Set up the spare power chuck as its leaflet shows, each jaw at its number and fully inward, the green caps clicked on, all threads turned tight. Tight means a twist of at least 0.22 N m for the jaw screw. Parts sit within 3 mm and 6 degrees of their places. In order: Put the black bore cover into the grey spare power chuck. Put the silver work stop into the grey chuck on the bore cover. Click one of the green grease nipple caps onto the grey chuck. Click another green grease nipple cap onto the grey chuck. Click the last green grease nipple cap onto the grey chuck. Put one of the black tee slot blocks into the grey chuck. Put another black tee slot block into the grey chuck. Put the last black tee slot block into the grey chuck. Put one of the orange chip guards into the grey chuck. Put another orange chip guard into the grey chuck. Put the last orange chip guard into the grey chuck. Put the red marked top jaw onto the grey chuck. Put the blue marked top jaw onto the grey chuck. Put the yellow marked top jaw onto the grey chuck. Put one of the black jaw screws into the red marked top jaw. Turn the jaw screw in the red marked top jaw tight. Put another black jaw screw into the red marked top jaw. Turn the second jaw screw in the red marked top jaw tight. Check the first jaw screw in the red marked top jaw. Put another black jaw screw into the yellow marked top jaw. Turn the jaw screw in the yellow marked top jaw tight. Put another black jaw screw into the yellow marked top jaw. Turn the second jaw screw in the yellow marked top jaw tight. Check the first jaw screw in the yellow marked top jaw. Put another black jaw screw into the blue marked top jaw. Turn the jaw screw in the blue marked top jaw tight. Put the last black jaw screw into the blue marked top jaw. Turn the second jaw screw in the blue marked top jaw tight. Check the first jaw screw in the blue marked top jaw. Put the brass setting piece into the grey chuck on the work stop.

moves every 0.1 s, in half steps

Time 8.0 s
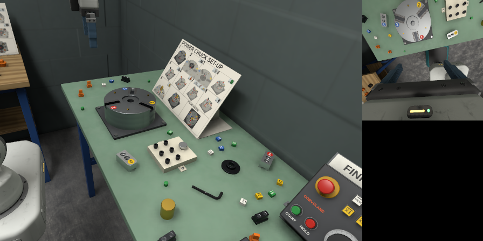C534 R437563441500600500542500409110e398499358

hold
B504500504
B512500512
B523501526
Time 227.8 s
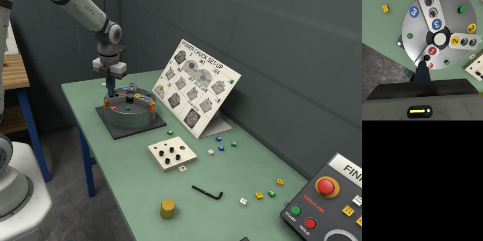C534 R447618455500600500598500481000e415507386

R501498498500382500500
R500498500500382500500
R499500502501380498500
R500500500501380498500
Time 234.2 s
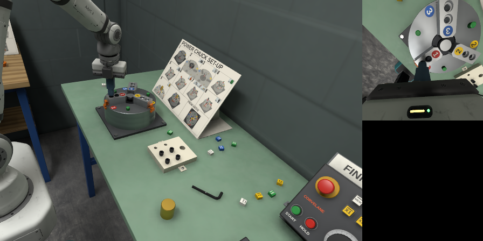C534 R447618455500600500599500510000e415507386

R501500498500388500500
R500500500500390500500
R499500502500390500500
R500500500500390500500
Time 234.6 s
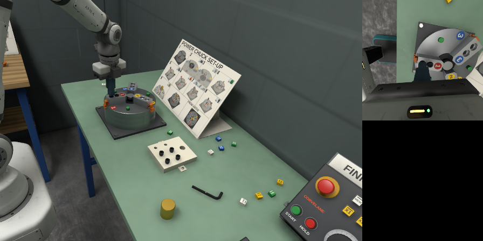C534 R447618455500600500559500581000e415507386

R501500498501390498500
R500500500501388498500
R500500500498388499500
R500500500498390499500
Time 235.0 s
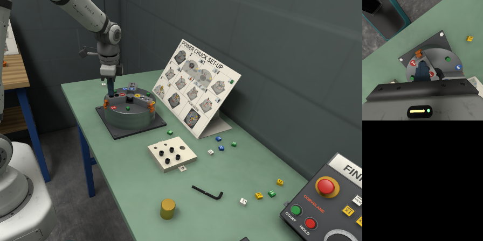C534 R447618455500600500480500598000e415507386

R500500500500390500500
R498500499500396500500
R500508500500436500500
R500518500500484500500
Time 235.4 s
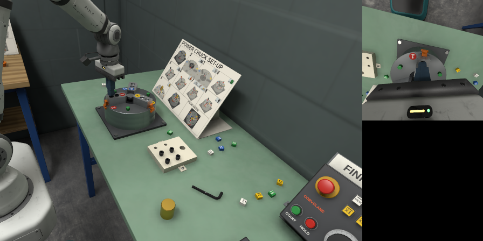C534 R447619455500600500422500563000e415507386

R500516500500542500500
R500516500500588500500
R500516500500610500500
R500516500500614500500
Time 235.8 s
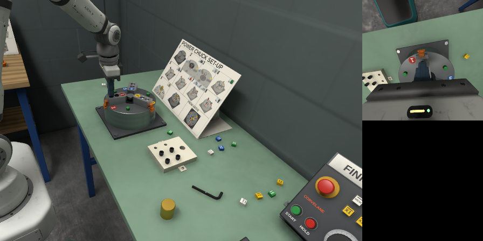C534 R447619455501600500463500593000e415507386

R501516498499614502500
R501516498499614502500
R501516498500614500500
R501516498500614500500
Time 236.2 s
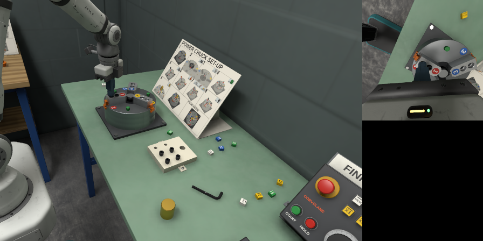C534 R447619455500600500545499589000e415507386

R501516498499614502500
R501516498499612502500
R501516498499612502500
R501516498499614502500
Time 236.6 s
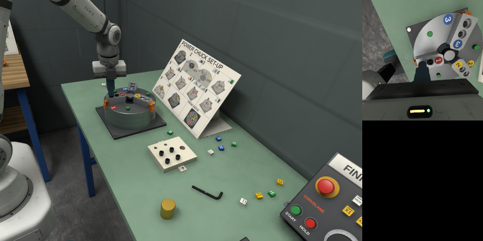C534 R447619455500600500596500528000e415507386

R501516498499614502500
R501516498500614500500
R501516498500614500500
R501516498499614502500
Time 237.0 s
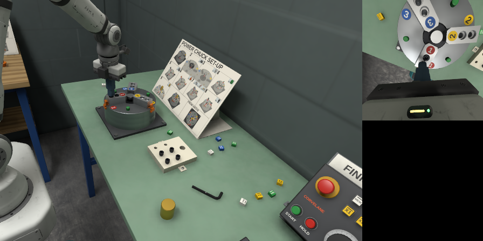C534 R447619455500600501585500447000e415507386

R500516497499614502500
R500516497499614502500
R500516497499614502500
R500516497500612500500
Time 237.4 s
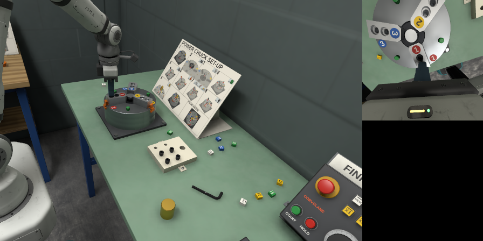C534 R447619455500600500517500402000e415507387

R500516497500612500500
R500516497499614502500
R498516499499614502500
R498516499499614502500
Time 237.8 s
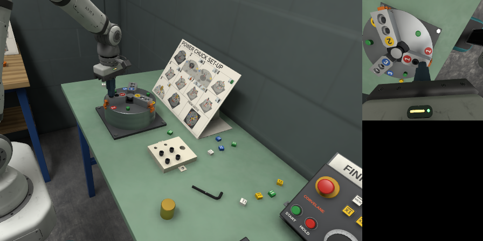C534 R447619455500600500439500421000e415507386

R498516499499614502500
R500516500500614500500
R500516500500614500500
R500516500502606501500
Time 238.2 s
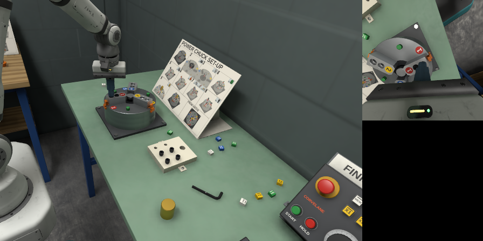C534 R447619455501600500400501492000e415507387

R500516500500566503500
R500516500499526502500
hold
hold
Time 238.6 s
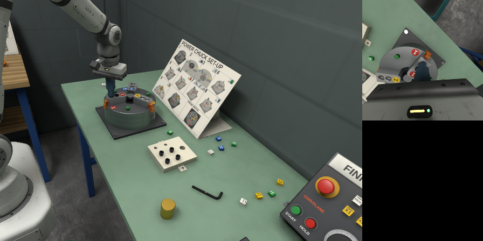C534 R447619455500600500402500522000e415507387

R500506500
R500496500500494500500
R500494500500454500500
R500496500500412500500
